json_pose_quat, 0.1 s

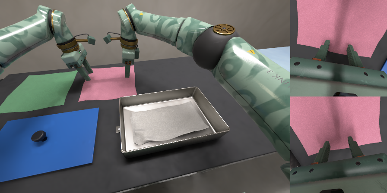R 675 -19 45, 1 17 -99, 100 -8 0, 48. L 688 161 45, -1 -16 -99, -100 8 0, 47. Base. Camera 227 -16 344, 66 -14 -74, -20 -98 0
{"right": {"position": [0.675, -0.019, 0.045], "rotation": [0.059, -0.732, -0.676, -0.062], "gripper": 0.048}, "left": {"position": [0.688, 0.161, 0.045], "rotation": [0.056, 0.676, -0.732, 0.055], "gripper": 0.047}, "base": [0.000, 0.000, 0.000]}

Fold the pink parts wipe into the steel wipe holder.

{"right": {"position": [0.672, -0.018, 0.023], "rotation": [0.062, -0.729, -0.679, -0.065]}, "left": {"position": [0.685, 0.162, 0.022], "rotation": [0.056, 0.677, -0.732, 0.055]}}
